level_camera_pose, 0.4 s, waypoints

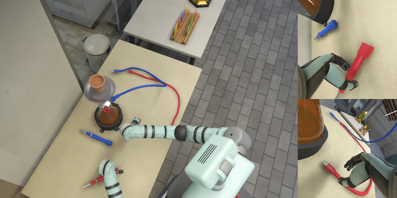R -76 1446 560, -1 100 1, 42 0 91, 30, tips 13 18 104, 18 61 105, 4 61 106. L -250 1476 271, -12 86 -50, 39 -42 -82, 42, tips 13 -12 104, 17 -67 105, 3 -67 105. Base. Camera 2260, 0 89 46, 100 0 0
R481861390499600501542500591030t500500500i500500500m500500500 L438869318488586450539458418042t500500500i500500500m500500500 B500500500

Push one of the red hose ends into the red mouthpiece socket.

R481871390499600500541500591030i500501500 L440869318506594466537466414047i501491500
